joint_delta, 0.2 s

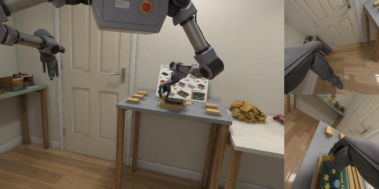R joints -18 34 110 54 -59 -38, 361 -349 79, -1 0 -100, 73 68 -1, 17, tips 15 31 124, 22 64 125, 5 64 126, -12 41 58, -27 38 53. L joints -49 55 142 4 -54 53, 291 343 216, 0 0 -100, -100 0 0, 96, tips 15 12 123, 26 -105 124, 5 -106 125, -16 -106 122, -40 -102 103. Torso joints 757. Base. Camera -815 146 400, 93 -26 -24, -26 -96 7

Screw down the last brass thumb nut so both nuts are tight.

R457406535219560827485t502518494i499492498m500490496r500501499l500501498 L505492501503496490500 B500500500
